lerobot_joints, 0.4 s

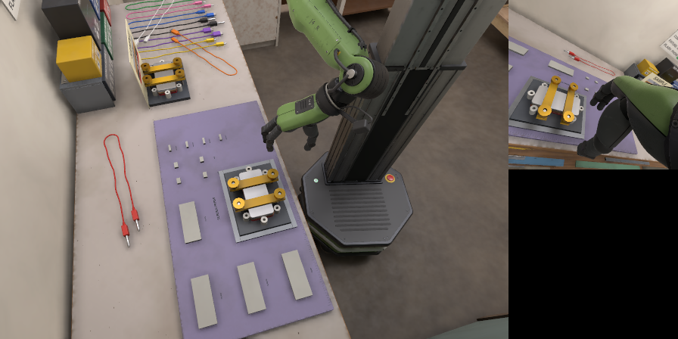R joints -33 43 125 -103 115, 233 -420 151, 0 -4 -100, -7 -100 4, 69, tips 15 5 124, 24 89 125, 6 89 125, -10 40 66. Torso joints 921. Base. Camera 635 -517 728, -51 2 -86, 3 100 1
{"j1.pos": -32.6, "j2.pos": 43.2, "j3.pos": 125.2, "j4.pos": -103.0, "j5.pos": 115.1, "grip.pos": 72, "thumb_x.pos": 14.6, "thumb_y.pos": 4.6, "thumb_z.pos": 124.3, "index_x.pos": 23.8, "index_y.pos": 89.0, "index_z.pos": 125.5, "middle_x.pos": 6.0, "middle_y.pos": 88.8, "middle_z.pos": 125.0, "ring_x.pos": -10.0, "ring_y.pos": 40.0, "ring_z.pos": 66.0, "t1.pos": 921.5, "forward.pos": 0.0, "left.pos": 0.0, "turn_left.pos": 0.0}

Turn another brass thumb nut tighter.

{"done": true}
